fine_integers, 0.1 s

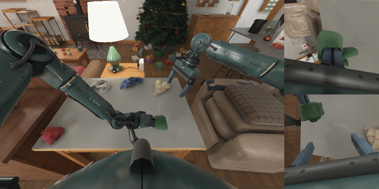R 493 -162 984, -11 27 -96, 93 37 0, 95. L 371 -72 857, 22 -81 -54, 28 59 -76, 4. Base. Head 0 45. Camera 111 0 1320, 71 0 -71, 0 -100 0
49342,-16183,98447,-16278,-23862,-2383,9528,37101,-7165,85698,2221,24945,-12779,439,0,0,0,-7,7865

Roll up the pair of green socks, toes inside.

48556,-16825,96532,-16291,-23427,-2664,9528,37009,-7462,84298,2333,24962,-12813,491,0,12,0,-7,7867
